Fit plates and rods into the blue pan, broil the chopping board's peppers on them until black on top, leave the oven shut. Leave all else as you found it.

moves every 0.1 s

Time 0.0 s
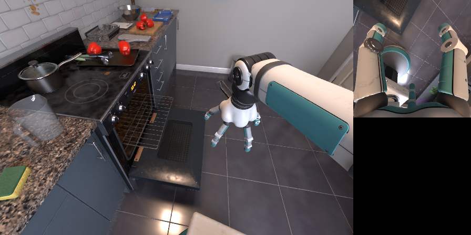C546 R548602339510597523587503451158t500410647i585472647m553573647r447573647l415472647e558532224 E523546

R501499499
R501498499
R501495499e500495500
R501490500e500489500
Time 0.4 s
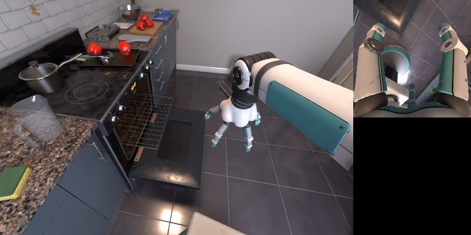C546 R548602339510597523587503451158t500410647i585472647m553573647r447573647l415472647e558533224 E523546

R501485500e500484500
R501481499e500481500
R501476499e500479500
R501473499e500479500
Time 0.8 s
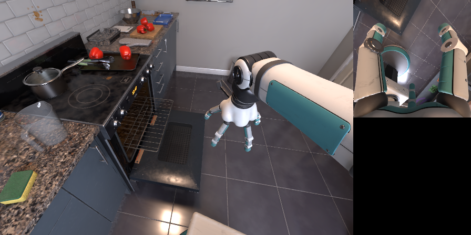C546 R548601339510597523587503451158t500410647i585472647m553573647r447573647l415472647e558533224 E523546

R501474500e500479500
R501477500e500479500
R501479499e500479500
R501479499e500479500
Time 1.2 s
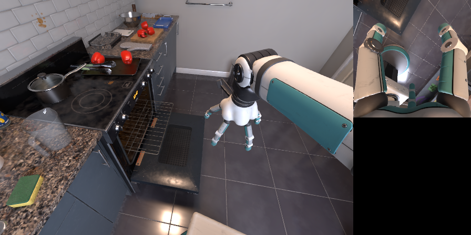C546 R548601339510597523587503451158t500410647i585472647m553573647r447573647l415472647e558533224 E523546

R501478499e500479500
R501479500e500479500
R501479500e500479500
R501480499e500479500
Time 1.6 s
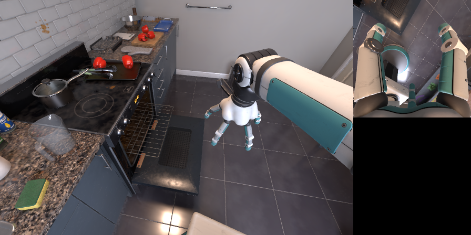C546 R548601339510597523587503451158t500410647i585472647m553573647r447573647l415472647e558533224 E523546

R501479499e500479500
R501478499e500479500
R501479499e500479500
R501479499e500479500
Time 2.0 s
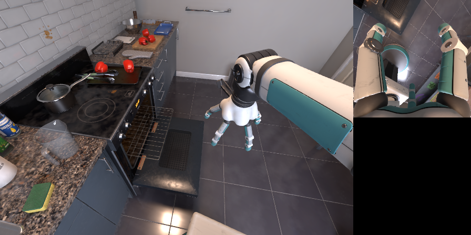C546 R548601339510597523587503451158t500410647i585472647m553573647r447573647l415472647e558533224 E523546

R501479499e500479500
R501477500e500479500
R501478500e500479500
R501479499e500479500
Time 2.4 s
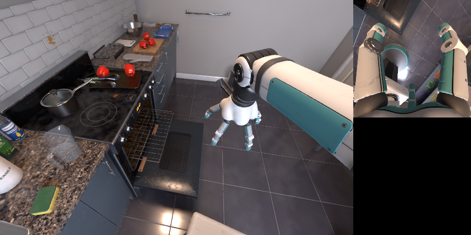C546 R548601339510597523587503451158t500410647i585472647m553573647r447573647l415472647e558533224 E523546

R501479499e500479500
R501479499e500479500
R501479499e500479500
R501481499e500479500
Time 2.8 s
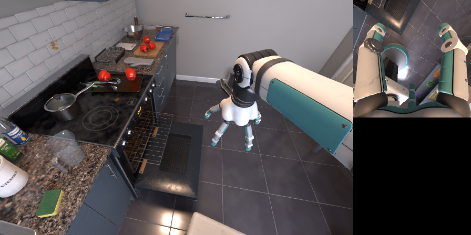C546 R548601339510597523587503451158t500410647i585472647m553573647r447573647l415472647e558533224 E523546

R501485499e500479501
R501490500e500485501
R501495500e500493500
hold
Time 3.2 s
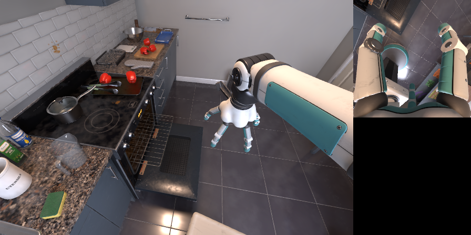C546 R548603339510597523587503451158t500410647i585472647m553573647r447573647l415472647e558532224 E523546

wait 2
E488499
E462495
E428491
E399488
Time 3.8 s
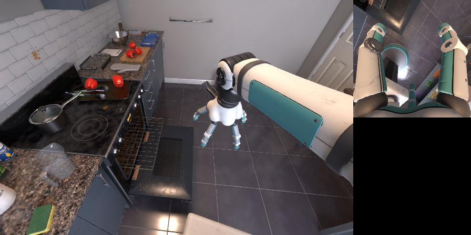C545 R534603344507597524593503463158t500410647i585472647m553573647r447573647l415472647e558533231 E515545

E385487
E391487
E415490
E449494
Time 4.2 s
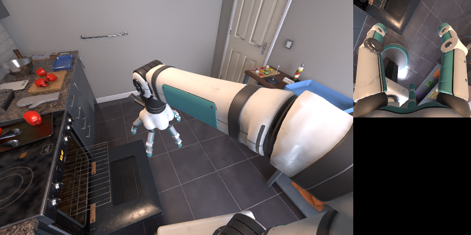C542 R479604346495597525600503508158t500410647i585472647m553573647r447573647l415472647e551534256 E489542

hold
hold
R502499500
hold
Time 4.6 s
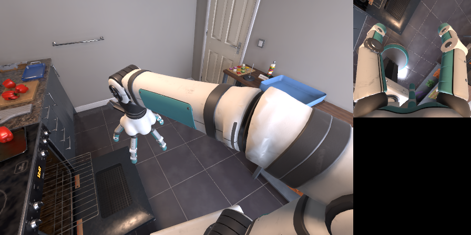C541 R470604344493597524599503516158t500410647i585472647m553573647r447573647l415472647e549534260 E484541

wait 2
Ri501500500l499500500
Ri506498497l494498497
Ri515495492l485495492
Ri517494490l483494490
Ri520494487l480494487
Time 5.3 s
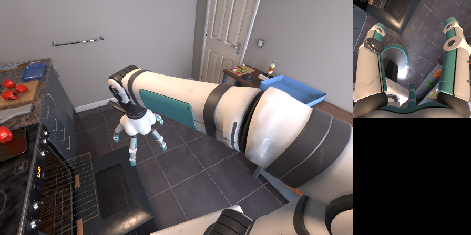C541 R470604344493597524599503516158t500410647i597468641m553573647r447573647l403468641e549534260 E484541

Ri514495489l486495489
Ri510497492l490497492
hold
Ri504499496l496499496
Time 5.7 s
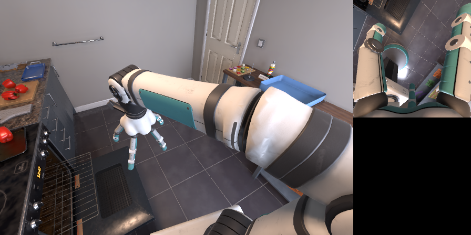C541 R470604344493597524599503516158t500410647i611464631m553573647r447573647l389464631e549534260 E484541

R504500502t500502500i502499498m499498500r501498500l498499498
R512505510500499500500t500506500i501500499m497495500r503495500l499500499
R521511519500498500500t500509500m495493500r505493500
R531516528501498499500t500510500m494492500r506492500
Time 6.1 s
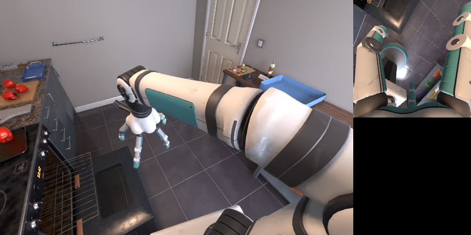C541 R474607348493597524598503517152t500416647i612464630m550568647r450568647l388464630e548534259 E484541

R539520535501497499500t500510500m494492500r506492500
R544523539501497499500t500507500m493491500r507491500
R545524540502497499500t500506500m494491500r506491500
R545524540502497499500t500505500m494491500r506491500
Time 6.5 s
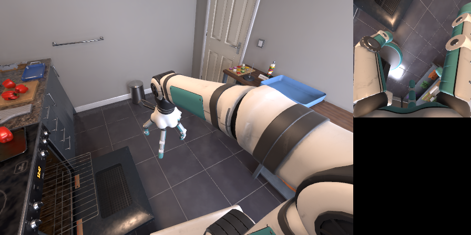C541 R491616364493597525598502522128t500426647i611464631m542557647r458557647l389464631e543533261 E484541

R545524540502497498500t500506500m494491500r506491500
R545524541503497498500t500507500m493491500r507491500
R545524541503497498500t500508500m493491500r507491500
R545524540503498497500t500508500m493491500r507491500
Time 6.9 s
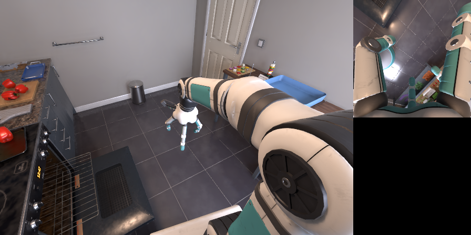C541 R511627381493596527596499526105t500435647i611464631m534547647r466547647l389464631e537533271 E484541

R545524540503498497500t500508500m493491500r507491500
R545524540504498497500t500508500m493491500r507491500
R544523540504499497500t500508500m493490500r507490500
R541522537503499497500t500509500m493490500r507490500
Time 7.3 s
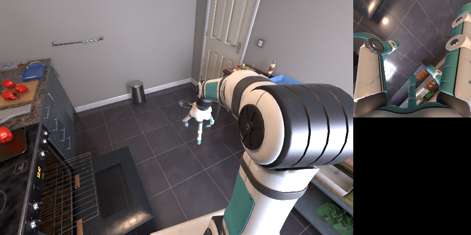C541 R530638399496595531596494529081t500444647i611464631m527537647r473537647l389464631e537534287 E484541

R535519532503499497500t500510500m493490500r507490500
R526514524503499497500t500511500m493490500r507490500
R517508515t500511499m493490499r507490499
R508503506t500511499m493490499r507490499
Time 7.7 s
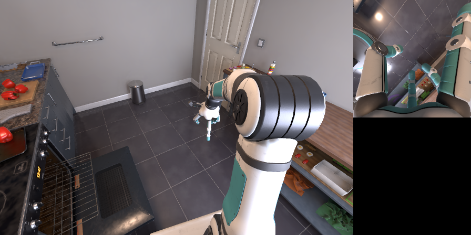C541 R541644409499594534595490530054t500457647i611464631m518525647r482525647l389464631e538537298 E484541

Rt500511500m496495500r504495500
Rt500512500m497496500r503496500
Rt500511500
Rt500509500
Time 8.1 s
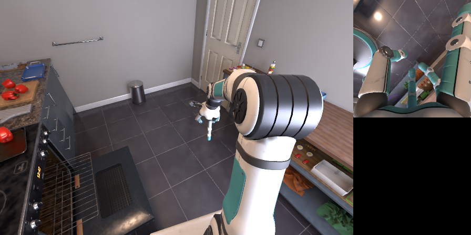C541 R542645410499594534595490530035t500471647i611464631m514519647r486519647l389464631e539537299 E484541

Rt500507497i500500499m495493497r505493497l500500499
R501498499t500501500i502499498m499499500r501499500l498499498
Rt500502500
Rt500505498i502499498m498497498r502497498l498499498
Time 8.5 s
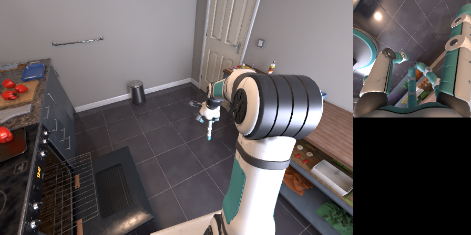C541 R542644410499594534595490530027t500476646i611464631m512516646r488516646l389464631e539537299 E484541

Rt500499501m501502501r499502501
Rt500500501i501500499l499500499
Rt500502499i501500499m499498499r501498499l499500499
Rt500501500i503499497m501501500r499501500l497499497 B502499501
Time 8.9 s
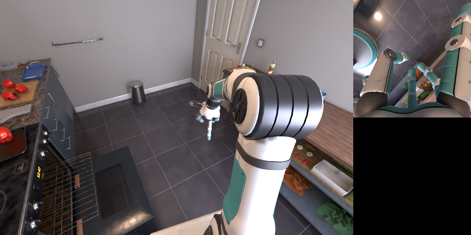C541 R542644410499594534595490530026t500478646i610464632m512517646r488517646l390464632e539537299 E484541

B507496503
B513491507
Rt500499501 B520487510
B526484513
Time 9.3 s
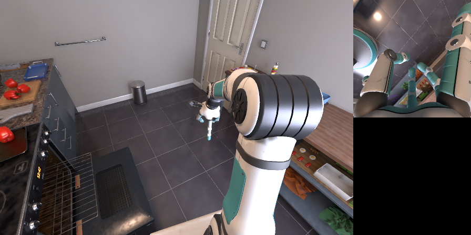C541 R542644410499594534595490530027t500478646i611464631m513517646r487517646l389464631e539537300 E484541

B532481515
B537477518
B541474520
B545472522
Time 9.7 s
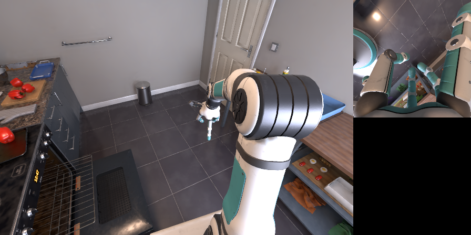C541 R542644410499594534595490530027t500478647i611464631m513517646r487517646l389464631e539537299 E484541

B549471524
B552469526
B553467526
B554467527
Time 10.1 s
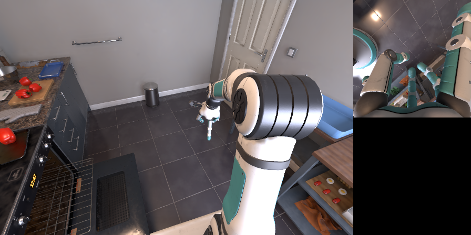C541 R542644410499594534595490530027t500478647i611464631m513517646r487517646l389464631e539537299 E484541

B555467527
B555467527
B554467526
B552468526
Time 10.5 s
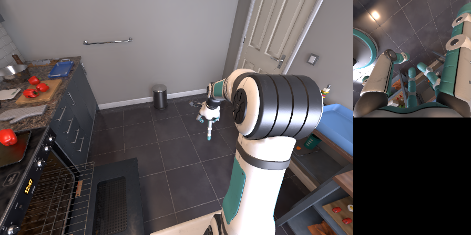C541 R542645410499594534595490530027t500478647i611464631m513517646r487517646l389464631e538537299 E484541

B549470525
B546472523
B542474520
B537477518
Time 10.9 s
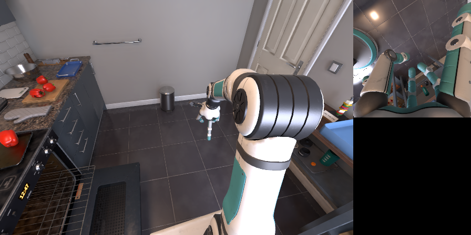C541 R542645410499594534595490530027t500478647i611464631m513517646r487517646l389464631e538537298 E484541

B532480516
B527483514
B521487511
B515491507
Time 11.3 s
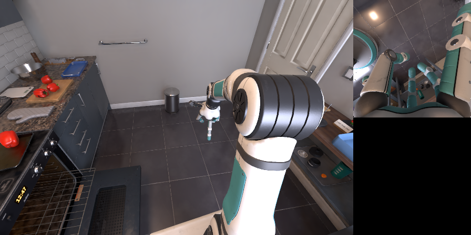C542 R542645410499594534595490530027t500478647i611464631m513517646r487517646l389464631e538537298 E484541

B508495504
B503498502
B504499502
B509497504
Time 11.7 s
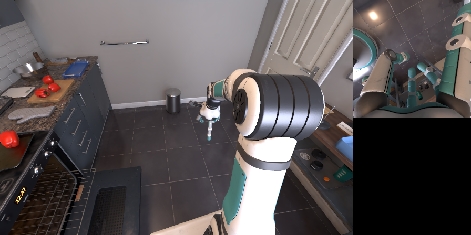C541 R542644410499594534595490530027t500478647i611464631m513517646r487517646l389464631e538537299 E484541

B516495506
B522493509
B527491511
B532490514
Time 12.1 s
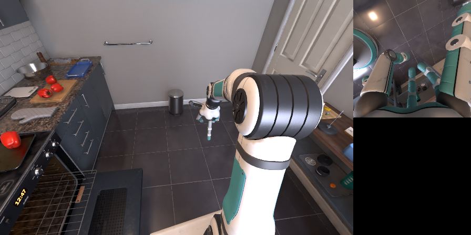C541 R542644410499594534595490530027t500478647i611464631m513517646r487517646l389464631e539537299 E484541

B537489516
B541488517
B544487519
B547486520
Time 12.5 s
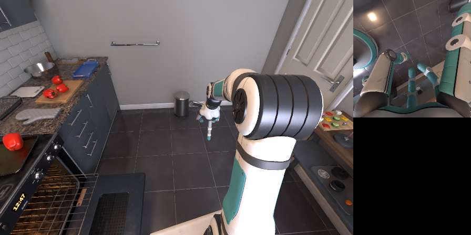C541 R542644410499594534595490530027t500478647i611464631m513517646r487517646l389464631e538537299 E484541

B550485521
B552484522
B554484523
B555484524
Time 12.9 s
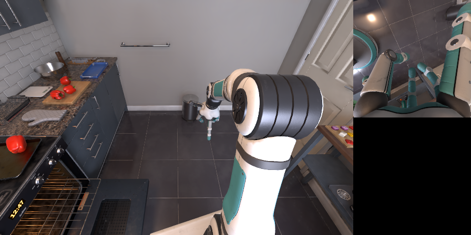C541 R542644410499594534595490530027t500478647i611464631m513517646r487517646l389464631e538537299 E484541

B555484524
B554483524
B553484523
B552485522
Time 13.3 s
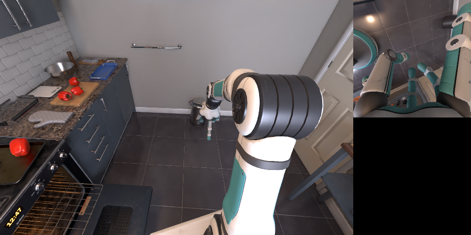C541 R542645410499594534595490530027t500478647i611464631m513517646r487517646l389464631e538537299 E484541

B550485521
B547486520
B543487519
B539488517
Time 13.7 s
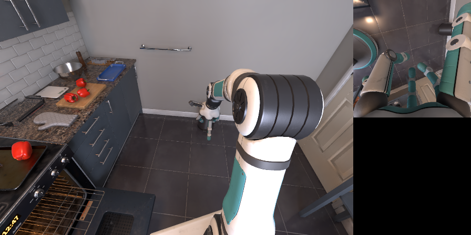C541 R542645410499594534595490530027t500478647i611464631m513517646r487517646l389464631e538537298 E484541

B535489515
B531491513
B526492511
B520493509
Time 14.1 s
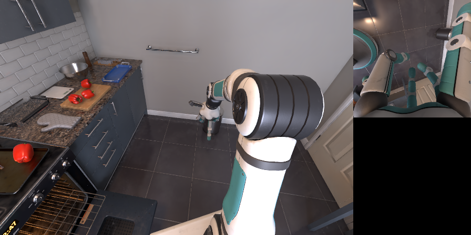C541 R542645410499594534595490530027t500478647i611464631m513517646r487517646l389464631e539537298 E484541

B514495506
B509497504
hold
B504498502
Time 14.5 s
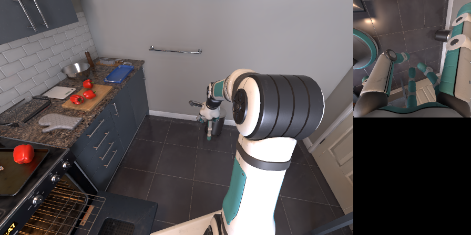C541 R542644410499594534595490530027t500478647i611464631m513517646r487517646l389464631e539537298 E484541

B509494504
B516488508
B523483511
B530479514
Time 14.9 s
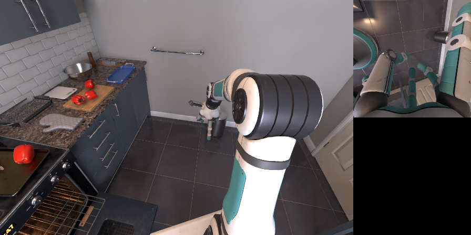C541 R542644410499594534595490530027t500478647i611464631m513517646r487517646l389464631e539537300 E484541

B535475517
B539472519
B543470521
B547467523
